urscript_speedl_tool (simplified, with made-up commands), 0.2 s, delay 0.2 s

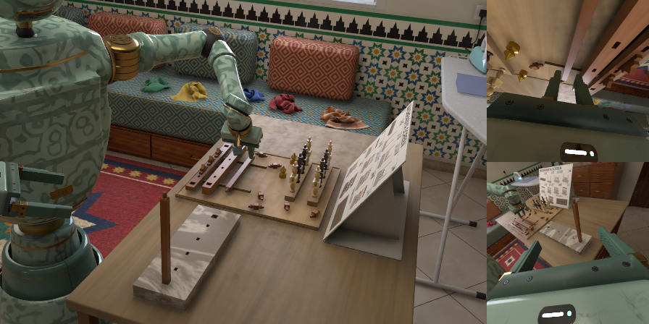R -304 488 777, 86 33 38, 40 0 -91, 110. L 44 680 1367, 16 86 48, -95 0 33, 27. Base. Camera 752, 3 46 89, 100 -6 0

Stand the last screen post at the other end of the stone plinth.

right: speedl(in_tool([0.000, 0.000, 0.000, 0.00, 0.00, 0.00]), a=5)
right: rq_move(0)
left: speedl(in_tool([0.040, 0.000, 0.068, 0.01, 0.01, 0.01]), a=5)
left: rq_move(193)
set_base([0.000, 0.000, 0.00])
